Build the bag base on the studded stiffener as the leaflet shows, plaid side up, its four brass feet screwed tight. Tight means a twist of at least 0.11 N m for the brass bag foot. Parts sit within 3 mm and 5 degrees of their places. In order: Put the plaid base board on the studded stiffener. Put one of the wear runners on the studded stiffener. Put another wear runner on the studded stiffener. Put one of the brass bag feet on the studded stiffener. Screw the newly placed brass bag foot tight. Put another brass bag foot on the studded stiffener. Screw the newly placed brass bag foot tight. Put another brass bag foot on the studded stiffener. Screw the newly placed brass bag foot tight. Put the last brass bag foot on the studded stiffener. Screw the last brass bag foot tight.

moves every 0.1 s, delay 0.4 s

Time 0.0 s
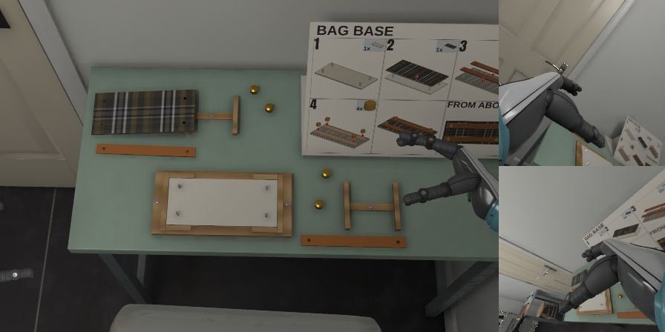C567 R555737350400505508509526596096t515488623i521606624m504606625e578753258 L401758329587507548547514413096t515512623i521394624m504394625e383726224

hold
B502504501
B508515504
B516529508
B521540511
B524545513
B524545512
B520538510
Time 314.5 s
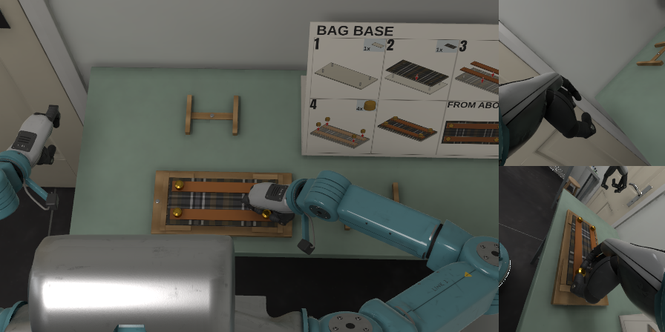C567 R503819360500600500411500545007t519532607i518562609m507545570e585756313 L401796393509591541481542411019t517477606i517430608m506457574e337749304

Rt497505500i501494499
Rt504508498i497492497
Rt507510497i495491496
Rt507506498
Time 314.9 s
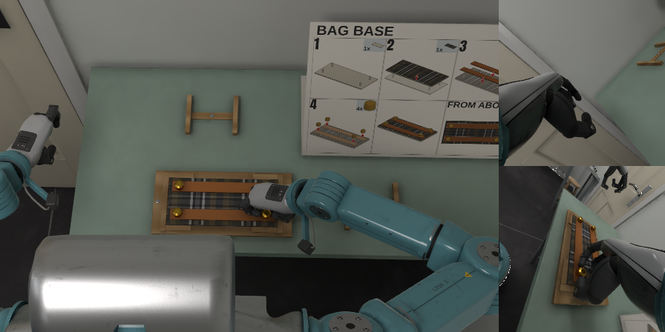C567 R503819360500600500411500545008t510531607i526563609m507545570e585756313 L401796393509591541481542411019t517477606i517430608m506457574e337749304

Ri495494497
Rt507505498
R500501500t507505497i495494496
Rt507506497i495494496
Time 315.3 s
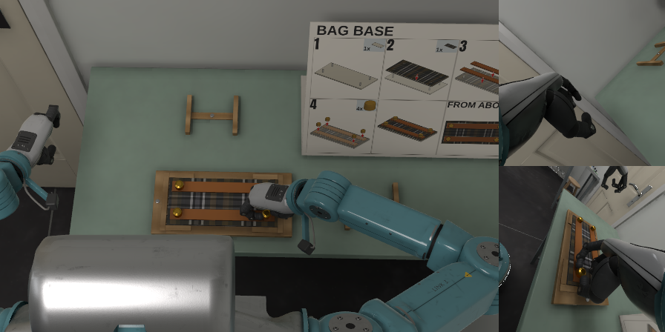C567 R503819360500600500411500545000t508536606i528557608m507545570e585756313 L401796393509591541481542411019t517477606i517430608m506457574e337749304

Rt507506496
Rt507507496i496493496
Rt506507496i497492496
Rt505507496
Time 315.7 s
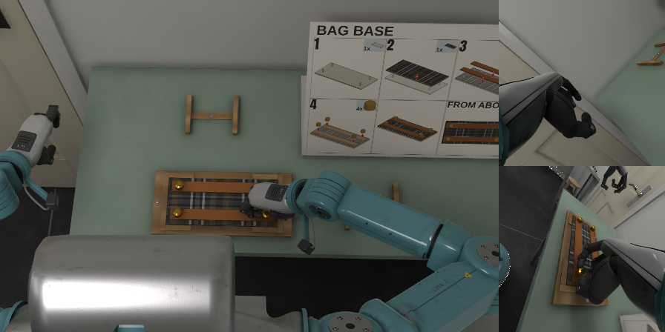C567 R503819360500600500411499545002t511535607i526558609m507545570e585756313 L401796393509591541481542411019t517477606i517430608m506457574e337749304

Rt501499500i498500499
Rt501498499i499503499
Rt500497500i500504499
Rt498498500i503502500
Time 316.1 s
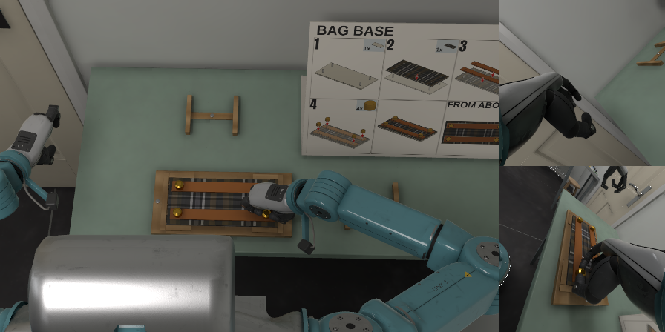C567 R503819360499600500411499545004t517533607i520561609m507545570e585756313 L401796393509591541481542411019t517477606i517430608m506457574e337749304

Rt492499500i507500500
Rt488501500i510497500
Rt489503500i509496500
Rt495504500i504495500
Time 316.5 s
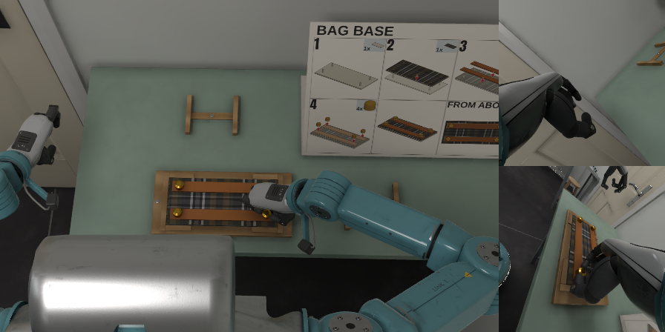C567 R503819360500600500411500545008t519531606i518563609m507545570e585756313 L401796393509591541481542411019t517477606i517430608m506457574e337749304

Rt502507499i499493498
Rt506509498i495491497
Rt507507499i495492497
Rt506506498
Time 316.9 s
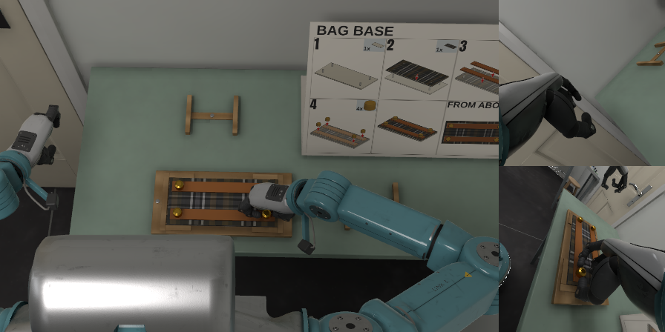C567 R503819360500600500411500545007t508531606i528562609m507545570e585756313 L401796393509591541481542411019t517477606i517430608m506457574e337749304

Rt506505498i495494497
Rt507505497i495494496
Rt508505497i495494496
Rt508506496i495494495
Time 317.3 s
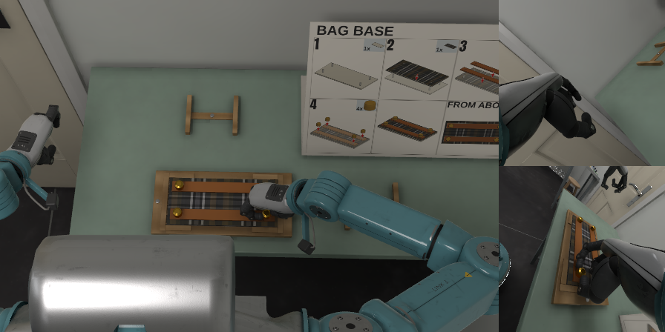C567 R503819360500600500411499545000t508536607i528557609m507545570e585756313 L401796393509591541481542411019t517477606i517430608m506457574e337749304

Rt507507496
Rt506507496i496493495
Ri498492496
Rt502499500i498499499
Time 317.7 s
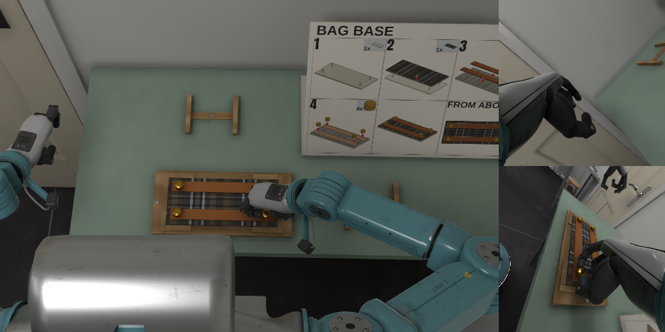C567 R503819360500600500411499545003t512534607i525558609m507545570e585756313 L401796393509591541481542411019t517477606i517430608m506457574e337749304

Rt502498500i499502500
Rt501497500i499504500
Rt499498500i501503500
Rt495499500i506501500
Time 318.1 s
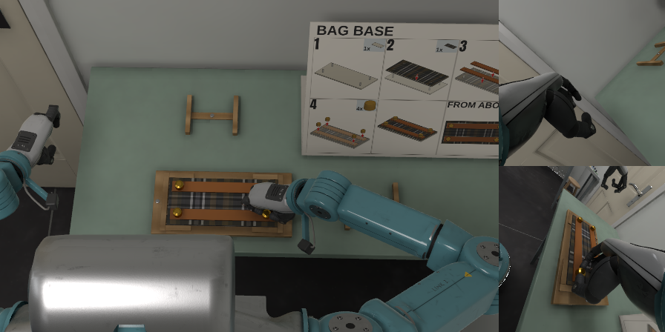C567 R503819360500600500411500545004t517533607i519561609m507545570e585756313 L401796393509591541481542411019t517477606i517430608m506457574e337749304

Rt490501500i510498500
Rt488502500i510496500
Rt492503500i506495499
Rt499506499i500494498
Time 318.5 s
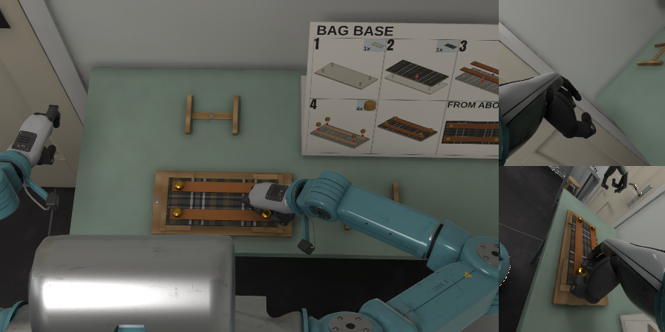C567 R503819360500600500411500545009t518531607i518564609m507545570e585756313 L401796393509591541481542411019t517477606i517430608m506457574e337749304

Rt505509498i496491497
Rt507510498i495491497
Rt507505499
Ri495494497
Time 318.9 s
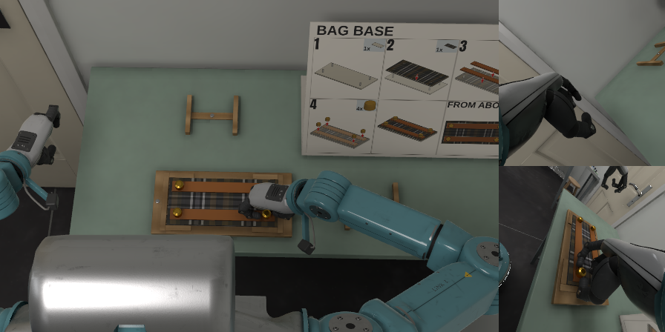C567 R503819360500600500411500545006t506532607i529561609m507545570e585756313 L401796393509591541481542411019t517477606i517430608m506457574e337749304

Rt507505497
Rt507505497i495494496
Rt507506496i495494496
Rt507506496i495493496
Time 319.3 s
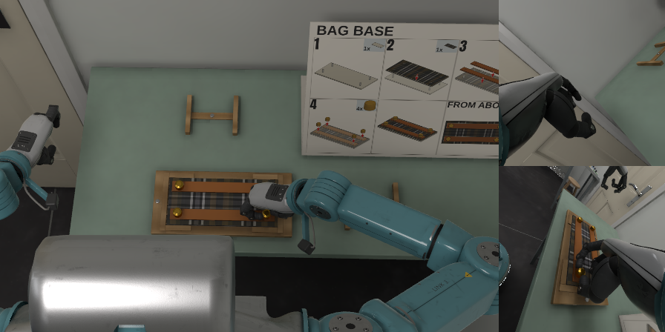C567 R503819360500600500411499545000t508537607i528557609m507545570e585756313 L401796393509591541481542411019t517477606i517430608m506457574e337749304

Rt507507496i495493495
Rt506507496
Rt505508496i499492496
Rt501499500i499500499
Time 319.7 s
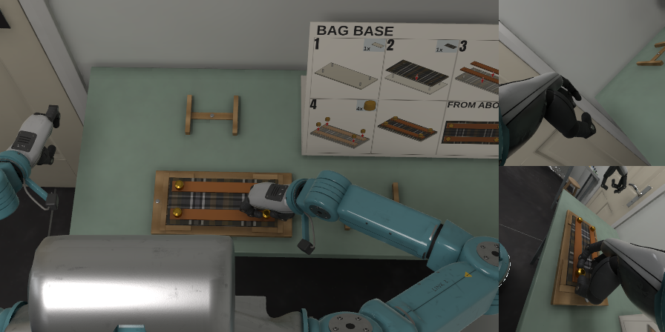C567 R503819360499600500411499545003t512534607i524559609m507545570e585756313 L401796393509591541481542411019t517477606i517430608m506457574e337749304

Rt501497500i500504500
Rt500497500
Rt497498500i504502500
Rt491500500i508499500
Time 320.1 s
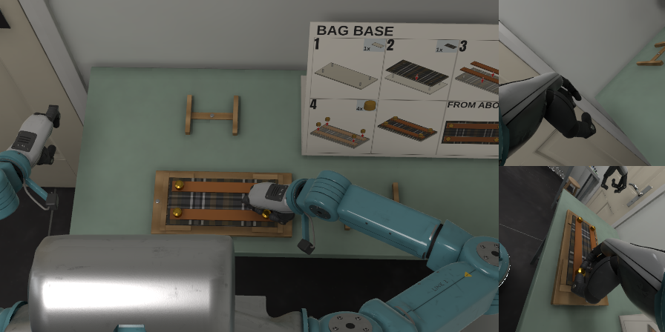C567 R503819360500600500411499545005t518533607i518561609m507545570e585756313 L401796393509591541481542411019t517477606i517430608m506457574e337749304

Rt488502500i510497499
Rt490503500i508496500
Rt496505500i503495499
Rt503507499i498492498
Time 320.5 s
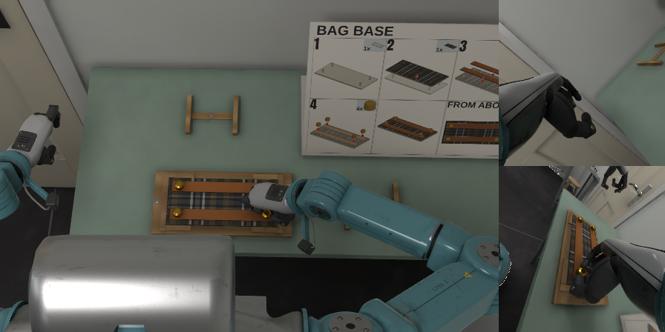C567 R503819360500600500411500545009t518530607i519564609m507545570e585756313 L401796393509591541481542411019t517477606i517430608m506457574e337749304

Rt506509498i494490497
Rt507506498
Ri496494497
Rt507506497i496494496
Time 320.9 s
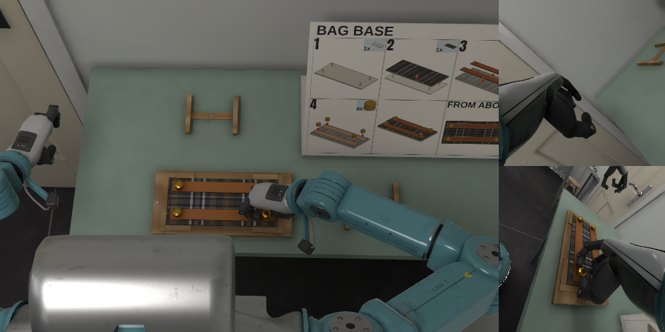C567 R503819360500600500411500545004t506533607i529560609m507545570e585756313 L401796393509591541481542411019t517477606i517430608m506457574e337749304

Rt507506497
Rt507506497i495494496
Rt507506496
Rt507506496i495493496
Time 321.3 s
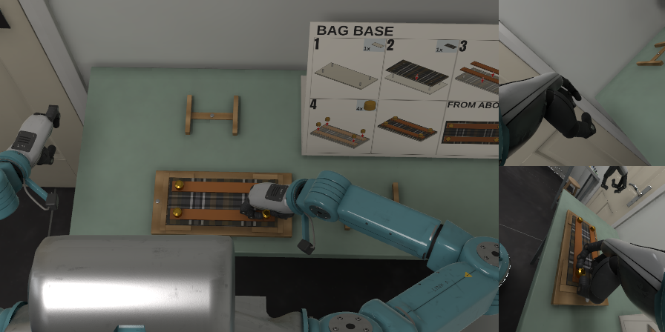C567 R503819360500600500411499545001t509535607i527557609m507545570e585756313 L401796393509591541481542411019t517477606i517430608m506457574e337749304

Rt506507496
Rt506507496
Rt502499500i498500499
Rt502498499i499502499
